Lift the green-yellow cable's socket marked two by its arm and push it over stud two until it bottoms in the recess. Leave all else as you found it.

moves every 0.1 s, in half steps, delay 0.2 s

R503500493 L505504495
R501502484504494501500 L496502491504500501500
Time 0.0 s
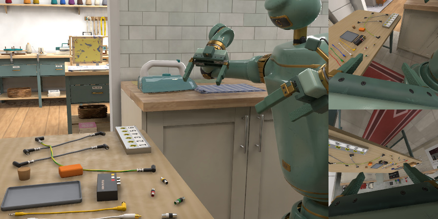C512 R530542558460567437586504450110e554540651 L561545448440559554578528556110e639573406

R491502473509486504500 L490504488510498500500
R474504458518476509500 L481506485521494502500
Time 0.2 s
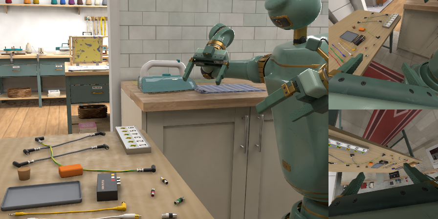C512 R530542558461567437587504450110e554540651 L561545448440559554578528556110e639574406

R461508444525464516500 L471506485529492505500
R450514430532454520500 L463506487538490505500
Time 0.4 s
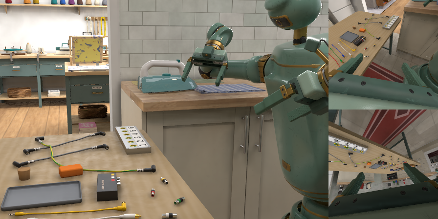C512 R528543555463569437589508456110e552540649 L559545447439557556577526558110e639574406

R445522423537448522460 L456506492543490504460
R444528421539446523460 L453506499545488504460
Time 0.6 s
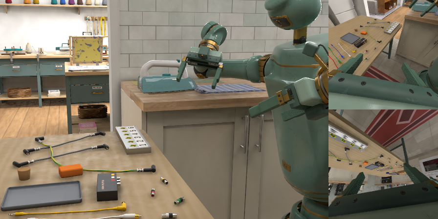C512 R524543550467573440594517470110e546538643 L555546446437549560575520563110e639577408

R446532421539444523460 L452506505546488506460
R449536422539444523463 L456504512544488506460
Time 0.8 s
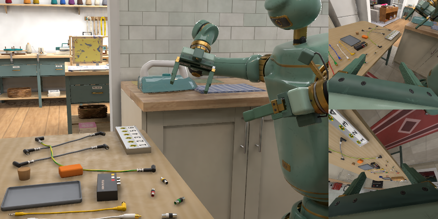C512 R518546542473579445596527492087e539535635 L550546446434538565573510568080e638581411

R451540424537446524500 L454504517544488506468
R453544425537446524500 L453504521546488506500
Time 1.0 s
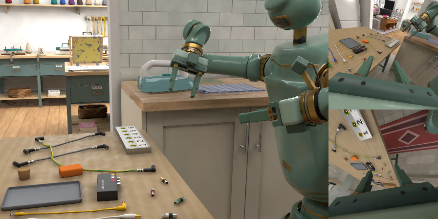C512 R512549534477584451593534516048e534532625 L545547447431526567570500572041e636586414

R454548427539444525500 L453504523546488506500
R456552429539444525500 L454504525544488506500
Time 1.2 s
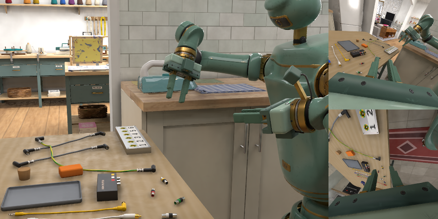C512 R505555525479590461582538543034e529526610 L538547450427511567566487574024e632594421

R458554431537444524500 L454504527544488506500
R461560432537444526500 L453504529546488506500e442550572
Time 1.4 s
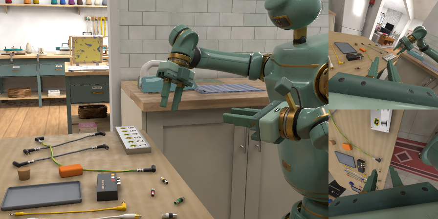C512 R502559519479592468571537559034e528524605 L534547452425502566564479574024e630597424

R463562434537444526500 L453504529543488504500e442546580
R468564437537446524500 L453504529542488504500
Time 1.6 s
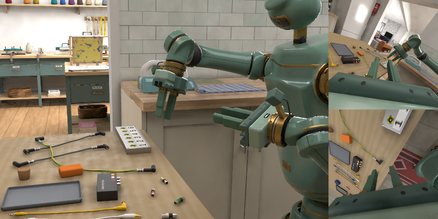C512 R497564512477594476555533577034e528522594 L529547455422490562561468572024e627602430

R473566442537448524500 L455504529542490504500
R477564451533452522500 L458506526538490505500
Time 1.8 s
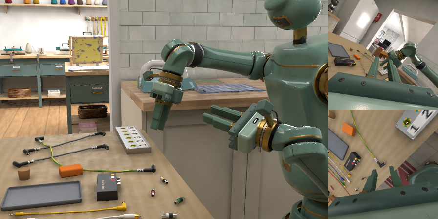C512 R493571506473595484535525590034e528522583 L524547458420480556559458569024e623607439

R482558459528458519500 L464508523531492504500
R488546470521468514500 L473508517523494502500
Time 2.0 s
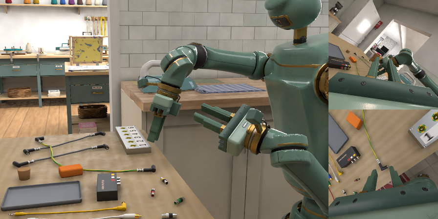C512 R490580499466594493512512599034e531523568 L518547462418469548557447563024e618611452

R494532479514478510500 L484510511516496501500
R498518488507488505500 L493510503
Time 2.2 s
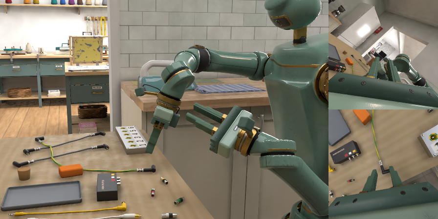C512 R489583497463593496502505600034e532524565 L515548464418465544556443560024e617612456

L498508500504498501500
hold
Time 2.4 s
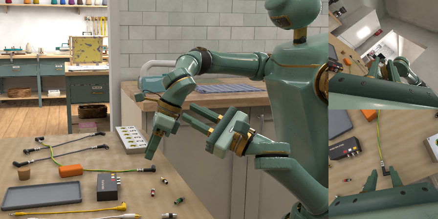C512 R488586495461592497495501600034e533526562 L513548465417463541556441558024e616613460

hold
hold
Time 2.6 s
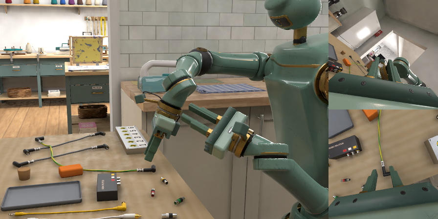C512 R488587495460592497494500600034e533526561 L513548466417462540556440558024e616613462

hold
L503506495
R501502496 L503508493
L504510491
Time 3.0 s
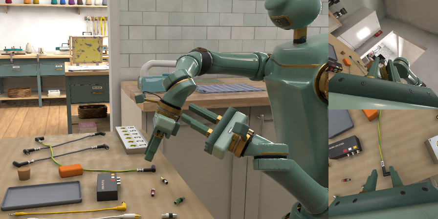C512 R488587495460592497494501600034e533526561 L513548466417462540556440558024e616613462

R503502495
R501502496
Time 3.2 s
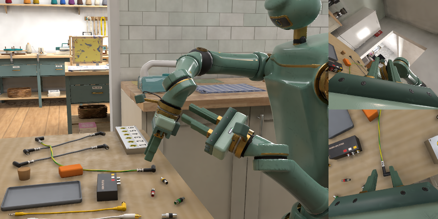C512 R488587495460592497494501600034e533526561 L513549465417462540556440558024e616613462

hold
hold
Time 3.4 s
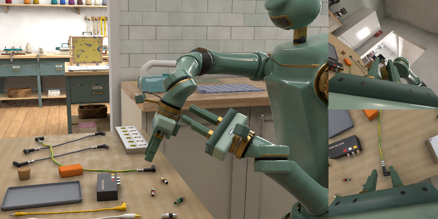C512 R488587495460592497494501600034e533527561 L513549465417462540556440558024e616613462

R496514499
R491528498
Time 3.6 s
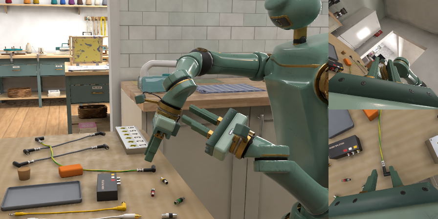C512 R488587495460592497494501600034e533527561 L513549465417462540556440558024e616613462

R489538498
R491540498502500500500
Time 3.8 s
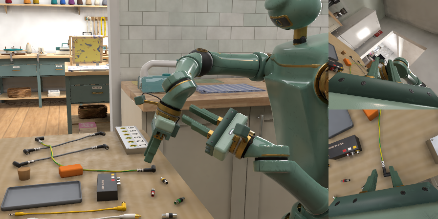C512 R487588495460592497494501600034e533527561 L513549465417462540556440558024e616613462

R493532497
R497524496
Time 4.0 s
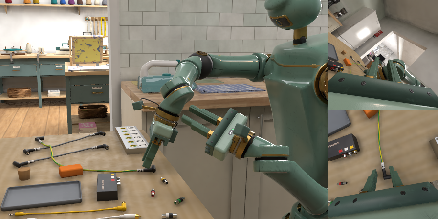C512 R486592495460592497494500600034e533530560 L513549465417462540556440558024e616613462

hold
hold
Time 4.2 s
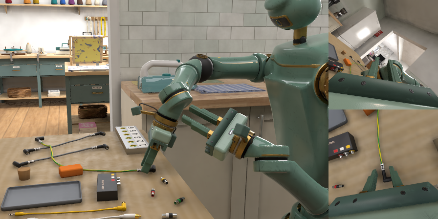C512 R485596495461592498494500600034e533533559 L513549465417462540556440558024e616613462

R502502498
R502502498500500500466
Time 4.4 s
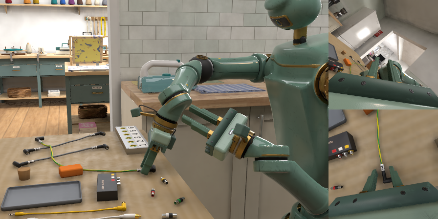C512 R485596495460592498494500600034e533533559 L513549465417462540556440558024e616613462

hold
hold
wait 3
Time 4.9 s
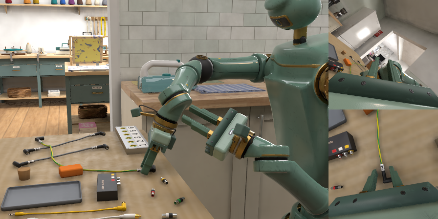C512 R485596495460592498494500600034e533533559 L513549465417462540556440558024e616613462

hold
hold
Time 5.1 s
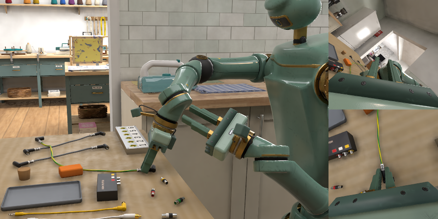C512 R485596495461592498494500600009e533533559 L513549465417462540556440558024e616613462

hold
hold
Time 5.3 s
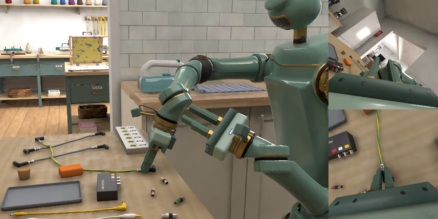C512 R485596495461592498494500600009e533533559 L513549465417462540556440558024e616613462

hold
R500496498 L502506498
R500488498 L500506500
R500476498498500500500 L497510507
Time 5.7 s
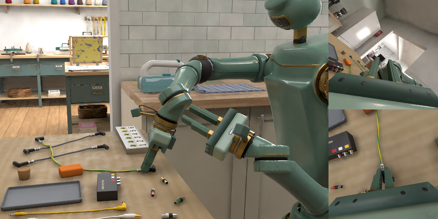C512 R485596495461592498494500600009e533533559 L513549465417462540556440558024e616613462

R500468498494502499500e484492544 L494514513
R496460503485502497500e475496564 L492518524
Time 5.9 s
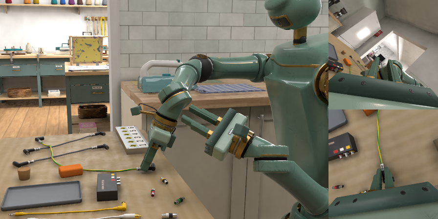C512 R485594495460592497494500600009e533531560 L513549466417462540556440558024e616613462

R495458507477502496500 L488522531
R495456507466502494500 L485526539
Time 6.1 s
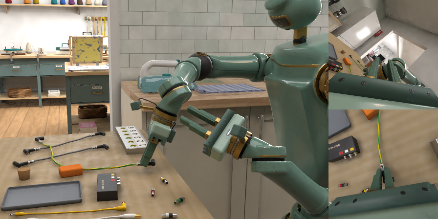C512 R485591495461592495495503600009e533530561 L512550468417462540556440558024e616613463

R495456507460502493500 L482528544
R494458511456502492500 L480530546
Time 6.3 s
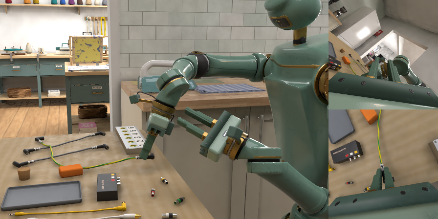C512 R484586496462591486495513599009e531530566 L510552472417462540556440558024e616614466

R490458514453502490500 L477532551
R489458516451502491500 L474532558
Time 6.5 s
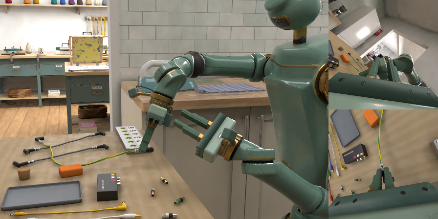C512 R484581497464589473497528596009e528530574 L508555477417462540556440558024e616614469

R489460516454502492500 L473534562
R489464518460502493500 L471534562
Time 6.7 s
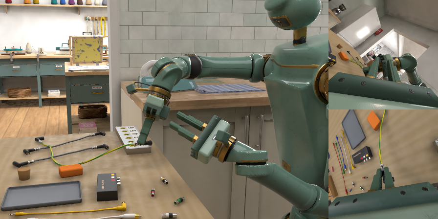C512 R482576499467585458499544590009e527532584 L505558482417462540556440558024e616614472

R488464521466502494500 L468534565500502498500
R488466523475502495500 L464532568e463492529
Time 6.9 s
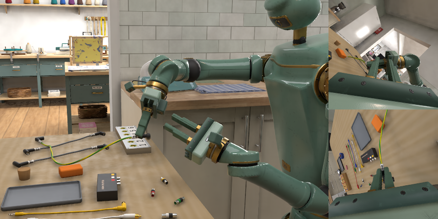C512 R481572501468578446500557582009e526536592 L502561489417462540556440558024e615614476

R488470521485502497500 L463528564e460492524
R491474516494500499500 L465522553e454494513
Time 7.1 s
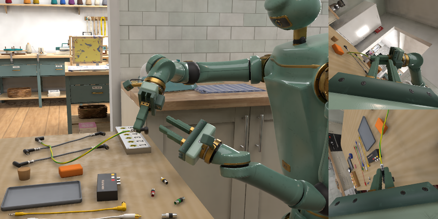C512 R479568504469571437502567575009e527540599 L498564497417462541556440557024e614613479

R492478514 L466516545e452494513
R496484511 L473508530
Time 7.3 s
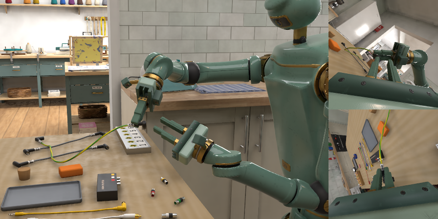C512 R478565507470569434503570571009e527540603 L493567505417462541556440557024e610613480

R499492506500500500500 L483502515
R500498502 L493502505
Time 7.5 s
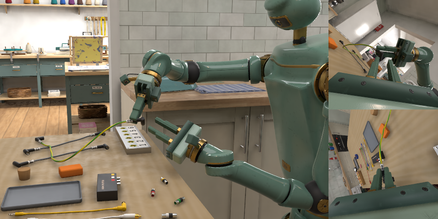C512 R477563508470569434503570571009e527540604 L491567508417462541556440557024e608613480

hold
L501504496
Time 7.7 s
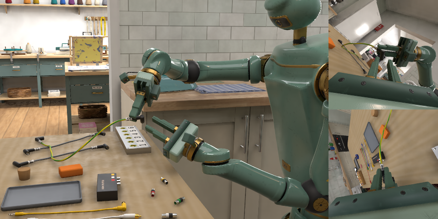C512 R477562509470568434503570571009e527539604 L489567510417462541556440557024e606612481

hold
hold
hold
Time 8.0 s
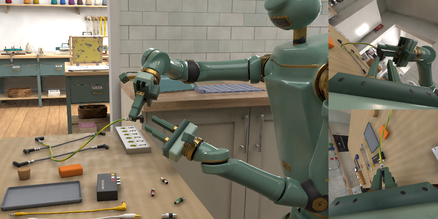C512 R476562509470568434503570571009e527539604 L489567510417463541556440557024e605612481

R506502497
hold
hold
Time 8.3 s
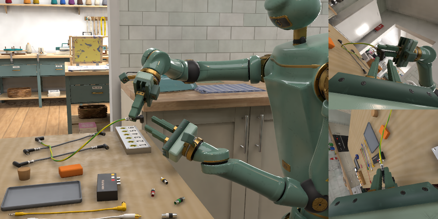C512 R476562509470568434503570571009e527539604 L489567510417463541555440557024e605612481

hold
hold
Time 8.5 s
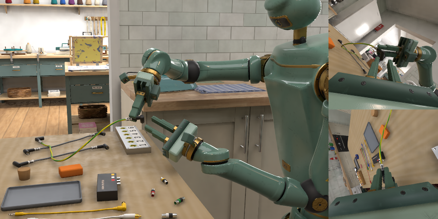C512 R477562508470568434503570571009e527539604 L489567510417463541555440557024e605612481

L492504500
L482504503500498500500
L477500506500496498500
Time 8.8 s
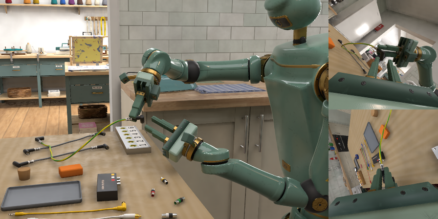C512 R477562509470568434503570571009e527539604 L489567510417463541555440557024e605612481

L479496506502496498500
L483496505
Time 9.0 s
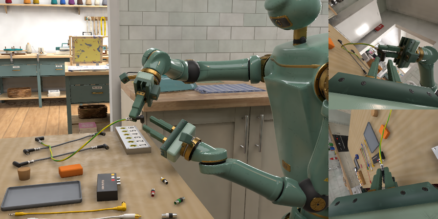C512 R476562509470568434503570571009e527539604 L486567510416463541555440558024e603612482

L488498502e467490510
Le474492505
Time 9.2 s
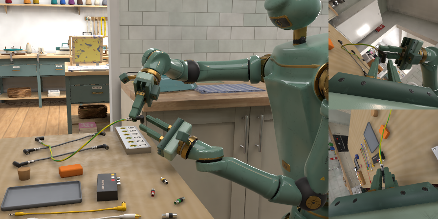C512 R477562509470568434503570571009e527539604 L484566511416463540554439558024e601611483

hold
L502504498
